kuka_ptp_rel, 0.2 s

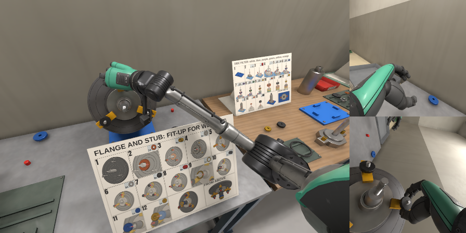R joints 45 24 -43 103 25 -38 -38, 611 9 303, 91 2 -42, 12 95 30, 35, tips 17 22 124, 24 71 125, 6 73 125, -10 43 55, -22 42 51. L joints 92 87 -126 100 -40 -38 -172, 534 502 164, 83 -24 -51, -47 -80 -38, 52, tips 16 -13 124, 24 -80 125, 6 -81 125, -10 -40 66, -21 -39 60. Torso joints 365. Base. Head -18 40. Camera 92 -26 564, 71 -24 -66, -31 -95 1

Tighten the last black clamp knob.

R: PTP_REL {A1 8.25, A2 3.40, A3 -5.91, A4 -2.07, A5 12.18, A6 -4.12, A7 -12.27}
R: GRIP(38.4)
R: SET_thumb({thumb_x -0.2, thumb_y -2.2, thumb_z 0.0})
R: SET_index({index_x -0.3, index_y 1.5, index_z 0.0})
R: SET_middle({middle_x -0.2, middle_y 1.3, middle_z 0.0})
L: PTP_REL {A1 -0.16, A2 -0.18, A3 -0.11, A4 -0.29, A5 -0.29, A6 -0.04, A7 0.50}
L: GRIP(52.3)
SET_torso({t1 0.9})
